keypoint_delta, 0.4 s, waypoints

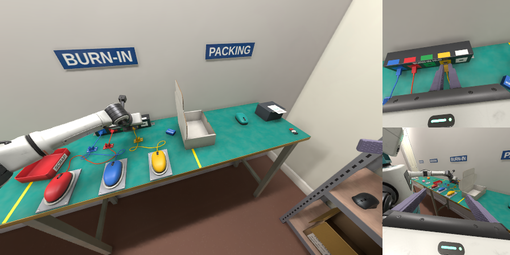R 311 164 110, -90 18 39, 43 26 86, 128. L -315 435 549, -21 73 65, 95 0 31, 14. Camera 1278, 0 63 78, 100 0 0

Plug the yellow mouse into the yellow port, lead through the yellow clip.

R500500500500500500500500500 L495501514486498498513497507
